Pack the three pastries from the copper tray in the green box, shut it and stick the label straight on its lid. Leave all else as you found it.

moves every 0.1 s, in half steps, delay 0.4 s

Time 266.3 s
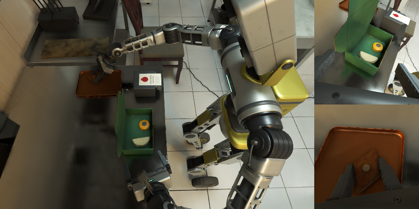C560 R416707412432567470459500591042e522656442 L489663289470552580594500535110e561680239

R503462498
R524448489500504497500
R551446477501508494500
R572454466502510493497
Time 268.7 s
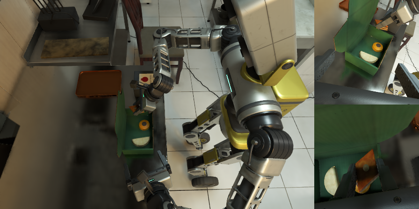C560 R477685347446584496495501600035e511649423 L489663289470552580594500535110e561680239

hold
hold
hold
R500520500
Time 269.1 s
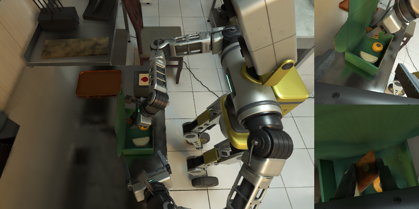C560 R474687334449586499499500600035e508649406 L489663289470552580594500535110e561680239

R500542500
R500560500
R500568500
R500564500500502500500
R500554500
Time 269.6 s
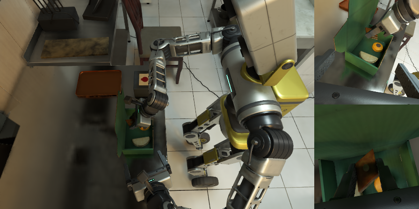C560 R474689334448586499498500600035e508650406 L489663289470552580594500535110e561680239

R500536500
R501522502500500500514
R500510500
hold
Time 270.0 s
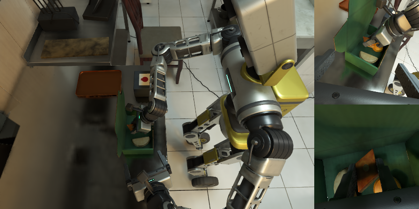C560 R474702334449586499499500600035e510656406 L489663289470552580594500535110e561680239

hold
hold
hold
R500482500
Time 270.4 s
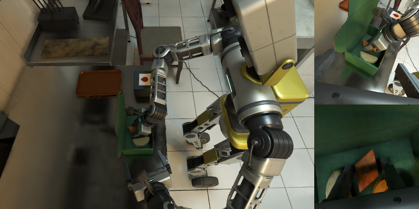C560 R474708334448586500499500600049e511659406 L489663289470552580594500535110e561680239

R500458500
R500428500
R502408503500496500500
R509414521495480504500
R519434544489462509497 L497500500500500500487
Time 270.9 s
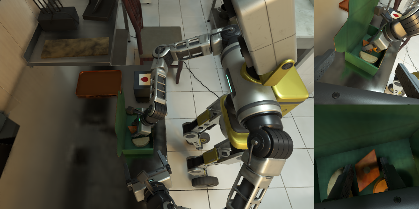C560 R474705334449586500499500600049e511658406 L489663289470552580594500535110e561680239

R523454561487450513500 L486502501
R522464569486444514500e546482645 L469504499500502500465
R519470572486442514500e566478647 L446506497501502502500
R512470573487442513497 L427508494501502502467
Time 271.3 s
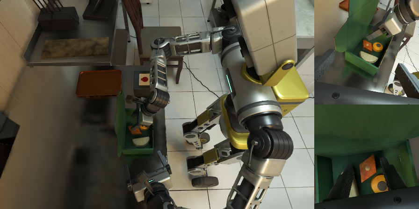C560 R476688337447584492489502599048e508651410 L489663289470552580594500535110e561680239

R502468570488442514500 L417510495
R494468566490442513500 L414510494500502500492
R485468558489446512500e567462565 L421510494
R476466550489450512497 L429510495501500502500
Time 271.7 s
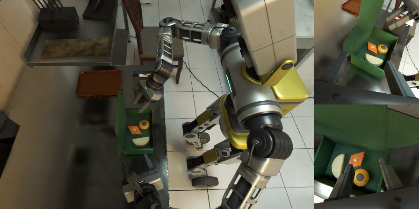C560 R481680352448576461449508586043e518647440 L480664288471551581594500534053e556679240

R467466539490450510500 L445508495501500502500
R461466528490446510500e494520492 L462504497
R456466515490444510500e465528469 L476502499
R453470496490444510500e445524449
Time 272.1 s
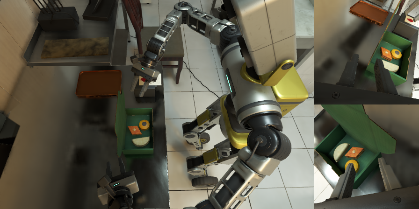C560 R479673365462568437419508557040e535640460 L463666287472550582595499532030e542674244

R461476483490452510500
R475488479493466508500
R488494484497480505500
R494498492 L500500500
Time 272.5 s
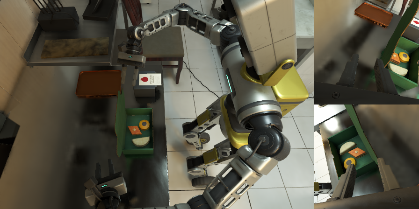C560 R470666371485561422402504521040e535642460 L455667287472550582595500532030e536670247

R499500498500498500500
R500500500
hold
hold
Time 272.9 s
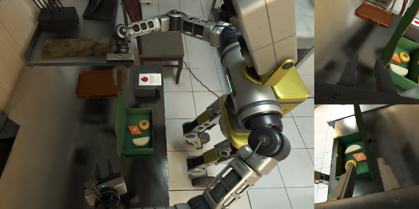C560 R465663367501557418400500499040e525644450 L455667287472550582595500532030e536670248

R500512484500500500496 L501502507
R500524467500500500489 L501506514
R500536449 L500512523
R501544440500500500495 L501512530
R501542440 L502514534e501518517
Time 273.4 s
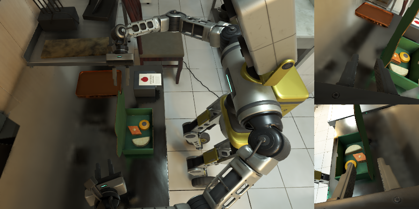C560 R465663367501557418400500498040e524644449 L455667287472550582595500532030e536670248

R500536449 L502514534
R500526464 L502512532
R501514482500502500476 L503508523
R499504493 L510506513
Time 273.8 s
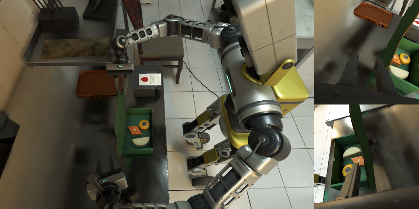C560 R465670357502557418400500498024e521648444 L455669292472550582595500532030e536672249

R500502497 L518504506500502500500
L524500501500504500500
L528500503500508500500
L529500505500514500500
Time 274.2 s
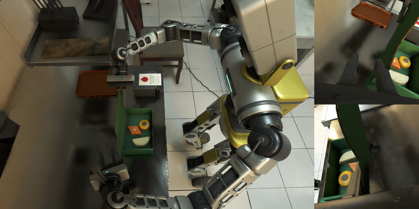C560 R465676349501557418400500499001e519651440 L456671298472550582595500532030e537675252

R500502500 L527500509500518500500
L526500517500520500500
L524500527500522500500
L519500536500524500500
